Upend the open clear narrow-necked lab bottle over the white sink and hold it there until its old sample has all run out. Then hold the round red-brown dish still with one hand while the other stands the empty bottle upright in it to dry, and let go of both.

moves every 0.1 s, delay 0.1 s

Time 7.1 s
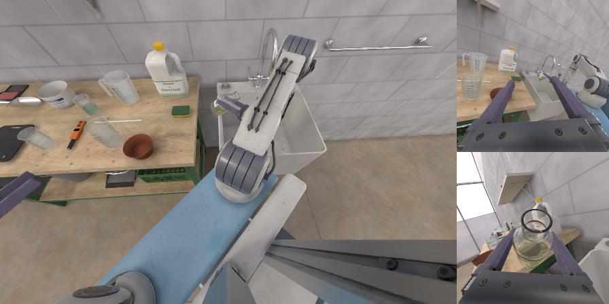C560 R489620395416481551540541582069e540557361 L392575283542507590583456465080e402507223

R552496511502508515500
R537497507501505511500
R522498503
R510499501500502503500
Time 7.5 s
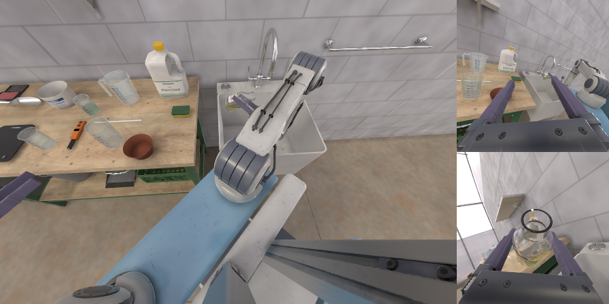C560 R504619398424468557540546579069e550566358 L392575283542507590583456465080e402507223

hold
hold
R500499500
hold
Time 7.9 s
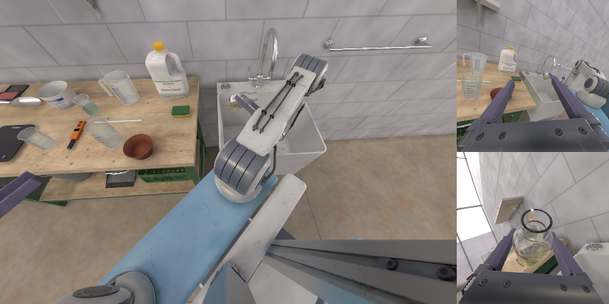C560 R507619398426466558540547579069e551567357 L392575283542507590583456465080e402507223

R500499500499499501500
R500499500494497505500
R500499500488494511500
R500499500479490517500
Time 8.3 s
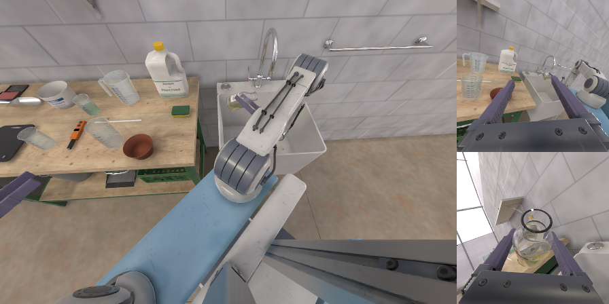C560 R507619398426466558538550578069e551567357 L392575283542507590583456465080e402507223

R500499500472487523500
R500499500465484527500
R500499500461482530500
R499499500458481532500
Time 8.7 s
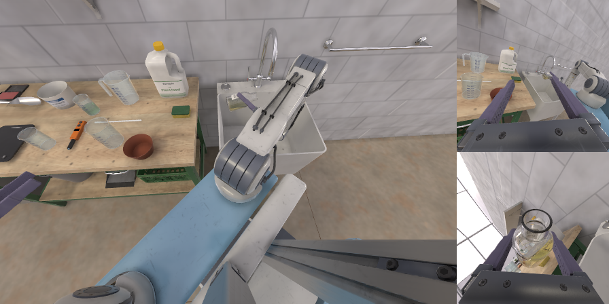C560 R507619398426466558517574565069e551567357 L392575283542507590583456465080e402507223

R500499500457480534500
R500499500456480534500
R500500500455480535500
R500500500455479534500
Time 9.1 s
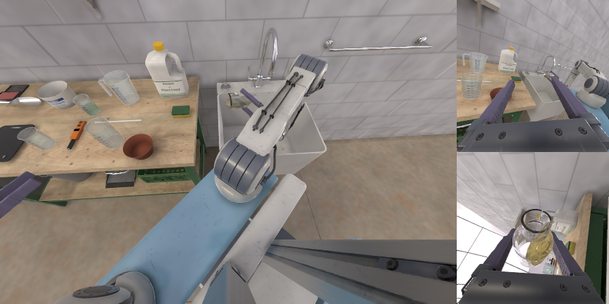C560 R507619398426466558471594519069e551567357 L392575283542507590583456465080e402507223

R500499500455479535500
R500499500456479534500
R500499500457480533500
R500500500459482531500
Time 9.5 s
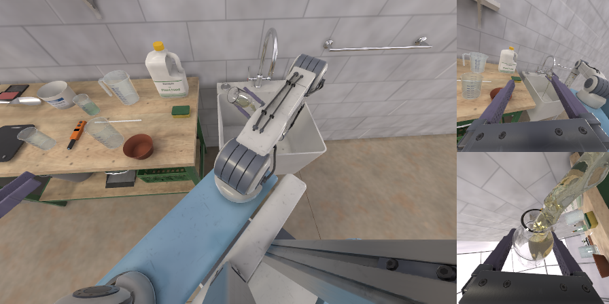C560 R507619398426466558440573467069e551567357 L392575283542507590583456465080e402507223

R500500500463483528500
R500499500469486524500
R500499500476489519500
R500499500485493512500
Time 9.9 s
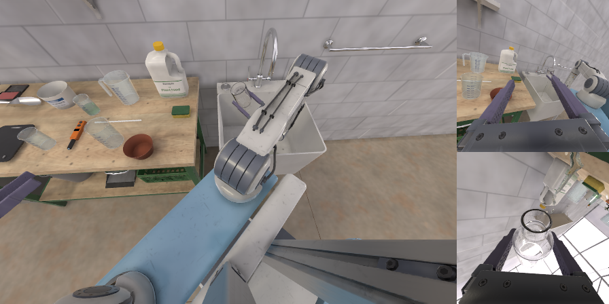C560 R507619398426466558433534434069e551567357 L392575283542507590583456465080e402507223

R499499500492496506500
hold
hold
R500500500
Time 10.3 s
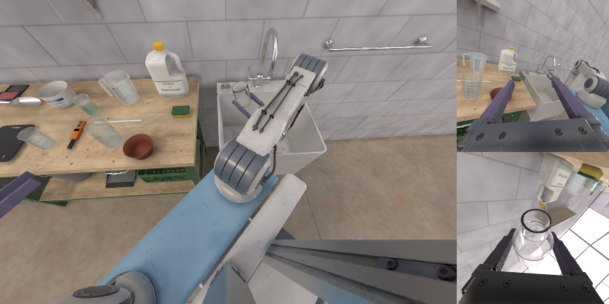C560 R507619398426466558434522428069e551567357 L392575283542507590583456465080e402507223

hold
hold
hold
hold
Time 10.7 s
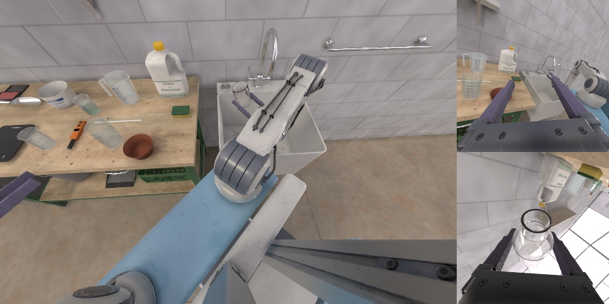C560 R507619398426466558434522428069e551567357 L392575283542507590583456465080e402507223

R500499500508504494500
R500499500517508487500
R500499500529513478500
R500499500537517471500
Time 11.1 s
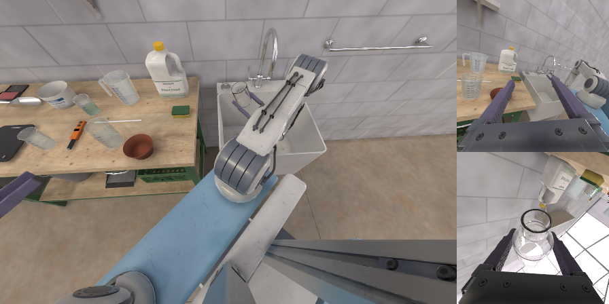C560 R507619398426466558433534434069e551567357 L392575283542507590583456465080e402507223

R500499500544520466500
R500499500548522463500
R500499499550523462500
R500500500551524461500
